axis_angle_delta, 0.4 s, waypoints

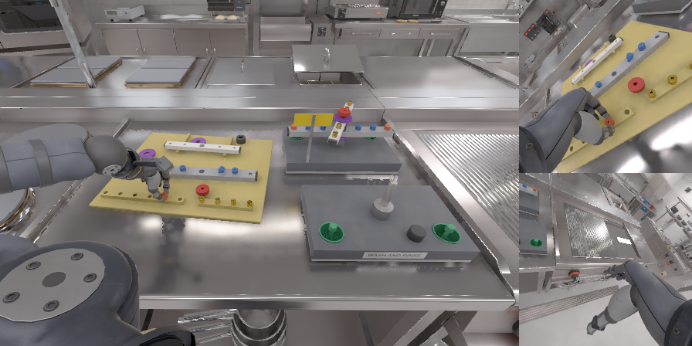R 458 -328 350, 0 0 -100, 100 0 0, 96, tips 15 -12 123, 21 106 124, 4 106 125, -13 107 122, -28 104 102. L 307 562 35, 0 0 -100, -84 -54 0, 5, tips 15 -31 124, 16 -58 126, 7 -43 74, -10 -40 66, -21 -39 59. Base. Head 41 39. Camera 114 57 498, 58 51 -64, 66 -75 0

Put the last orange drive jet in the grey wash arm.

right position: -0.1 0.0 0.0
left position: 0.0 0.0 0.4; rotation: -0.24 0.20 0.95 0.7; gripper: 0.0; thumb: 0.1 -1.2 -0.4; index: 0.2 1.3 -0.5; middle: 0.0 0.0 -0.5; ring: 0.0 0.0 -0.4; little: 0.1 0.0 -0.3
base: 0.0 0.0 0.0
